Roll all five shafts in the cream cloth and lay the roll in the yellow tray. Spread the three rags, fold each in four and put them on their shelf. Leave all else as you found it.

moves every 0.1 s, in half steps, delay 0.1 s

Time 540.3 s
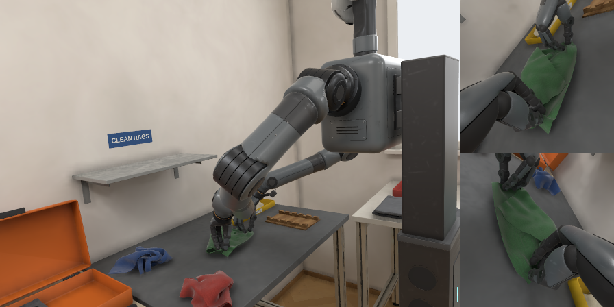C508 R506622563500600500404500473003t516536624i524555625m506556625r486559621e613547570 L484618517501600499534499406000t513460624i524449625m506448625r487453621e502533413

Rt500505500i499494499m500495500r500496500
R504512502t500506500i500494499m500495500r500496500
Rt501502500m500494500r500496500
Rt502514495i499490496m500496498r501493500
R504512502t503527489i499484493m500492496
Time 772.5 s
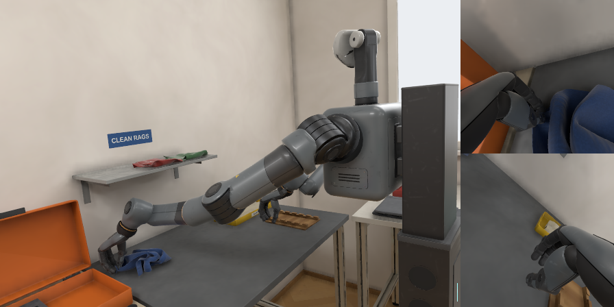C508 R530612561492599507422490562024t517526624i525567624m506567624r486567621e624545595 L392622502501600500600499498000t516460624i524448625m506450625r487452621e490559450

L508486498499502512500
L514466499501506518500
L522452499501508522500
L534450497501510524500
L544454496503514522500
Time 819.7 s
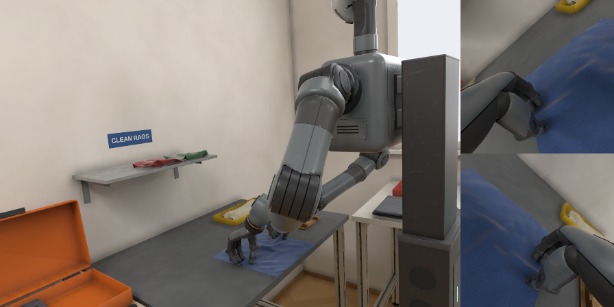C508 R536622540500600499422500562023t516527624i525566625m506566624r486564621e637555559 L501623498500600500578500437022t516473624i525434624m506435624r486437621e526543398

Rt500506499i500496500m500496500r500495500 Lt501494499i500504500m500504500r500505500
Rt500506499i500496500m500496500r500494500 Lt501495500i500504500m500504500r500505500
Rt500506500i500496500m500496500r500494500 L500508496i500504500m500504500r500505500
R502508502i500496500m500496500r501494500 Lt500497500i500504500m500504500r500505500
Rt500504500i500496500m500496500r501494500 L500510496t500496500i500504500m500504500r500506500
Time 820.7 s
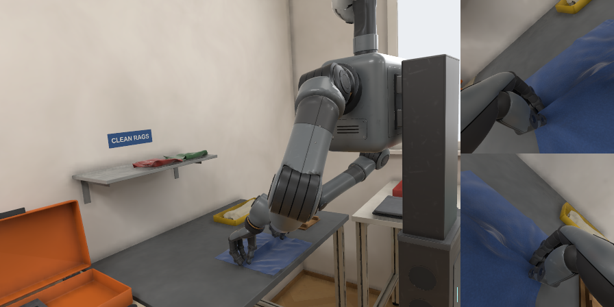C508 R536621540500600499422500562001t516537624i524555625m506554625r487548621e637556559 L501623498501600500578499437001t517464624i524446625m506447624r487452621e526543398

Ri499493499m500494500 L498508498i500505500m500505500
R502510502t501510497i500495498m500498498 Lt500497499i500506499m500502500
Rt503523493i499490496m500496497 Lt502485495i499507497m500504498
Rt504533486i499485492m500493495 L500510496t503473489i499513494m500507496
Rt505534484i499483491 Lt505464484i499518491m500510495
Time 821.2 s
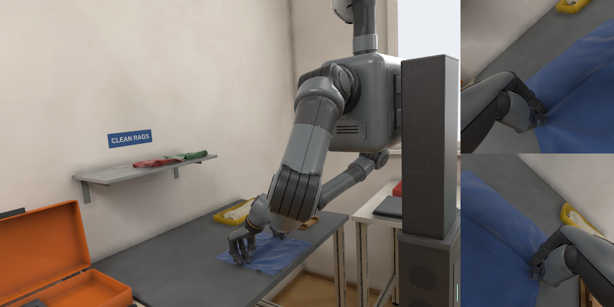C508 R536622540500600499422500562000t516539624i524552625m506552624r487547621e637556559 L501623498500600500578500437000t516463624i524449625m506450625r487452621e526543398

hold
Rm500491496
R502510502
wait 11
R500500504 L500498496500500500500
R498486504 L500486496
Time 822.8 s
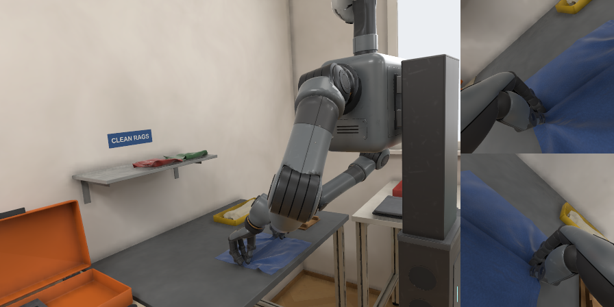C508 R536621540500600499422500562000t515540624i524552625m506552624r487547621e637556560 L501623498500600500578500437000t516461624i524448625m506449625r487452621e527543398

R496466502502500498500 L500466498
R498452500 L500452500
R500446500 L502446500
R500444500e499492512 L502444498
R498442500e497492514 L500442500
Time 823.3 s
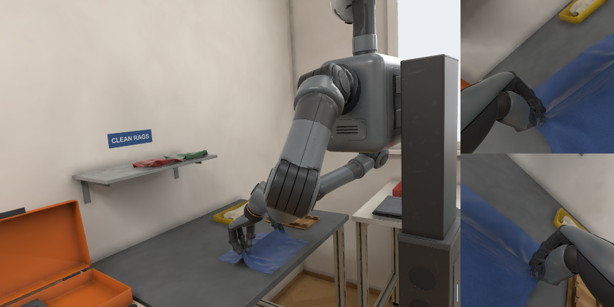C508 R535609540501600500422500562000t515541623i524552625m506552625r487547621e638554562 L501610497500600500578500437000t516461624i524448625m506449625r487452621e525538395

R498442500e496494510 L498442500
R498442500e496496508 L498442500
R500444500e494496508 L500442500
R500448500e492496508 L502448500
R500454500e492496506 L500456500
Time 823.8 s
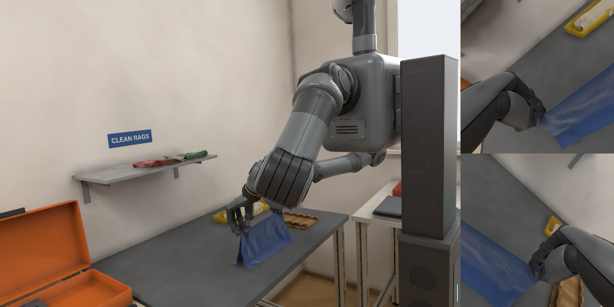C508 R535593540501600500422500562000t515541623i524552625m506552625r487547621e636553564 L501594497500600500578500438000t516461624i524448625m506449625r487452621e521532392

R500466500e492498504 L500466500
R498478500 L500476500
R498488500 L500488500
R500494500500502500500 L500496500
hold
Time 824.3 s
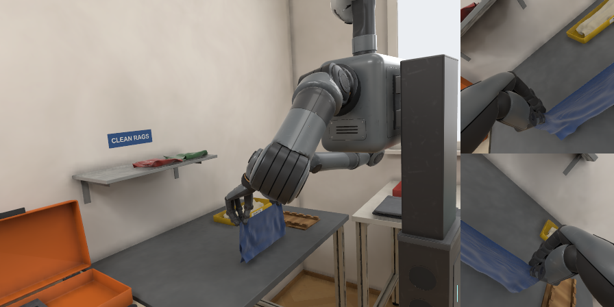C508 R535588540501600500422500563000t515541623i524552625m506552625r487547621e635553565 L501589497500600500578500438000t516461624i524448625m506449625r487452621e519531392

hold
hold
hold
hold
hold
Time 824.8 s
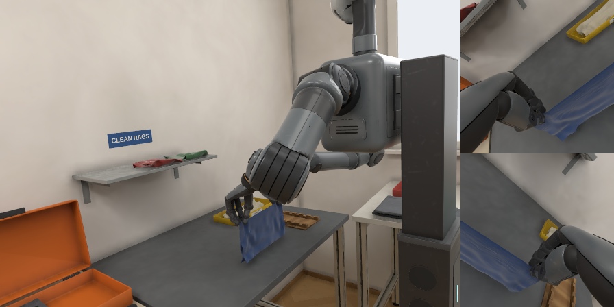C508 R535588540501600500422501563000t515541623i524552625m506552625r487547621e635553564 L501589497500600500578500438000t516461624i524448625m506449625r487452621e519531392

hold
hold
hold
hold
hold
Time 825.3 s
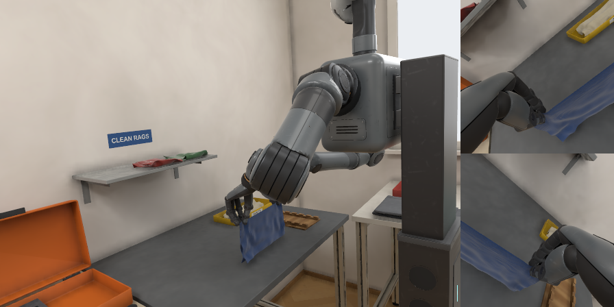C508 R535588540501600500422501563000t515541623i524552625m506552625r487547621e635553564 L501589497500600500578500438000t516461624i524448625m506449625r487452621e519531392

hold
R500500506500496500500 L506500502500496500500
R497498512500492500500 L510498504500492500500
R497498518500488500500 L516498509500488500500
R497498522498484502500 L520496511500486502500e509526518
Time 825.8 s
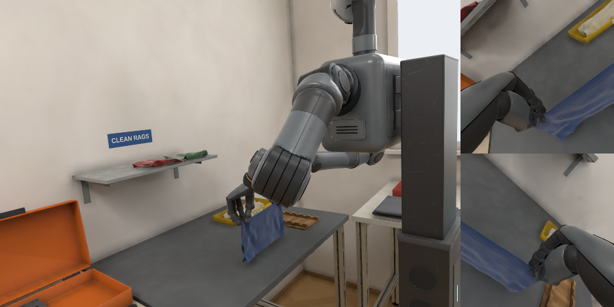C508 R535588543501600500419501558000t515541623i524552625m506552625r487547621e636551567 L503589498500600500581500442000t516461624i524448625m506449625r487452621e521534393

R495496528498482502500 L524496511500482502500e511532522
R495496530500480502500 L526496511500480500500e517540527
R495496530500480500500 L527496513500480500500
R493494532500480500500 L527496513500480500500
R491496532500478500500 L527498513500478500500
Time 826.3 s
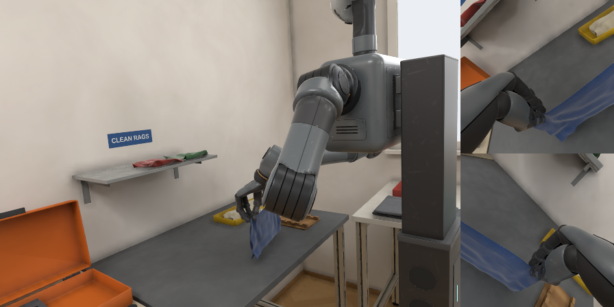C508 R533587551500600500408500540000t515541623i524552624m506552625r487547621e640545574 L511587502500600500591501460000t516460624i524448625m506449625r487452621e526544400

R493498532500478500500 L529498515498478500500
R493498532498480502500 L529498515498480500500
R491498530498480502500 L529500517500480500500
R491498528500480500500 L529500517500478498500
R491498528500478500500 L529500517500478500500
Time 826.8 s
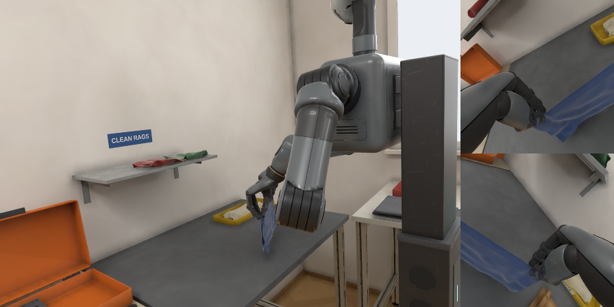C508 R531586558500600500403500523000t515541623i524552624m506553625r487547621e641538580 L519587506500600500597500477000t516460624i524448625m506449625r487452621e533555412

R491500526500478500500 L527500517500480500500
R491500526500482500500 L527500517500482500500
R493500520500484500500e495472520 L523500515500484500500
R495498516500486500500 L519502513500486500500e529514529
R495498514500490500500 L514500509500490500500e533512521
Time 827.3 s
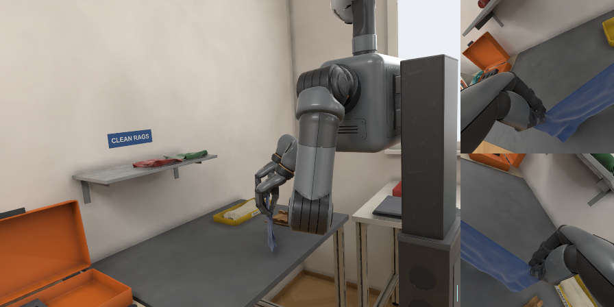C508 R528586565500600500400500505000t515541623i524552624m506553625r487547621e640530586 L526587511500600500600500495000t516460624i524448625m506449625r487452621e541560422

R496502510500494500500 L510502504500492498500e531510513
R492510504500496500500 L500510502e532506503
R486520501500498496500 L488522499498498496500e532502495
R474526501500500492500 L472526501498500494500e516500495
R464528500500500490500 L462528500500502490500
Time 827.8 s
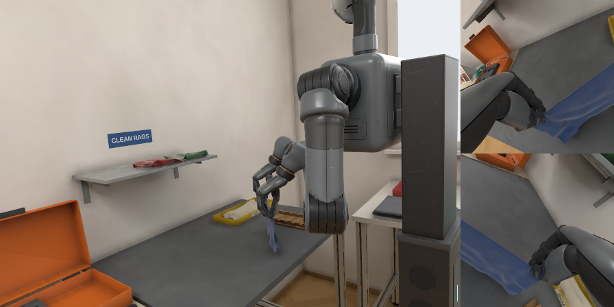C508 R525590565503600500400503502000t515541623i524552624m506553625r487547621e635531586 L524591512503600499600497498000t516460624i524448625m506449625r487452621e548562423

R456528502499500488500 L456528500501502486500
R454524502499500486500 L454526500501500486500
R454522502501500486500 L454524500501500486500
R454522502501500486500 L454524500501500486500
R456524502501500486500 L454524500499500486500t505468484i498520491
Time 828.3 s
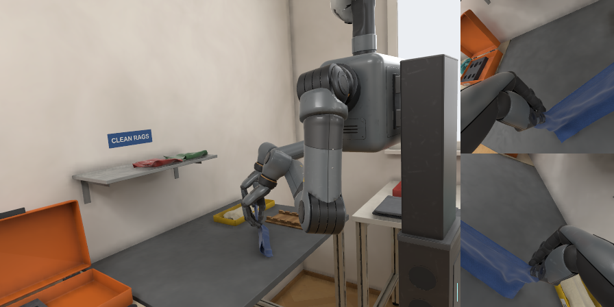C508 R513597566516599499401516502000t515541623i524552624m506553625r487547621e617533584 L512598512516599500599484497000t516460624i524448625m506449625r487452621e546562423

R458528502501500486500 L454528500499500486500
R458530502501500486500 L456530502501500486500
R460530502501500486500 L460532502501500486500
R462532500499500486500 L460534500501500486500
R462534500499500486500 L460534500501500486500
